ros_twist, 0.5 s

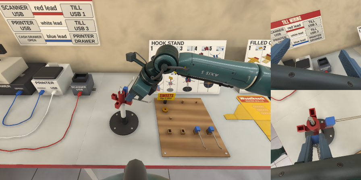R 466 21 190, 18 50 -85, 94 -34 0, 15. L 387 362 446, 98 -18 -7, -19 -88 -44, 110. Base. Head 0 42. Camera 112 0 539, 74 0 -67, 0 -100 0

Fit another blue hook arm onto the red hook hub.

right_twist: {linear: {x: 0.028, y: -0.003, z: -0.002}, angular: {x: -0.01, y: 0.01, z: 0.74}}
right_gripper: {position: 0.000}
left_twist: {linear: {x: 0.000, y: 0.000, z: 0.000}, angular: {x: 0.00, y: 0.00, z: 0.00}}
left_gripper: {position: 0.110}
cmd_vel: {linear: {x: 0.000, y: 0.000}, angular: {z: 0.000}}
head: {pan: 0.00, tilt: 0.00}
